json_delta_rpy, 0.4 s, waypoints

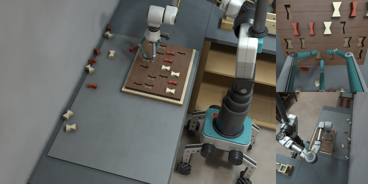R 528 34 889, 4 0 -100, 52 85 2, 37, tips 0 -24 200, 22 13 200, -22 12 200. Base. Camera 257 1370 2259, 15 -61 -78, -96 -27 2

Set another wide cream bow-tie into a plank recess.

{"arm": {"position": {"x": 114.4, "y": -18.0, "z": 0.1}, "rotation": {"roll": 3.6, "pitch": -2.2, "yaw": -38.4}, "thumb": {"thumb_x": 0.0, "thumb_y": -0.1, "thumb_z": 0.0}, "index": {"index_x": -0.4, "index_y": -0.8, "index_z": -0.2}, "middle": {"middle_x": -0.1, "middle_y": 0.1, "middle_z": -0.2}}, "base": {"forward": -0.1, "left": 0.1, "turn_left": 0.0}}
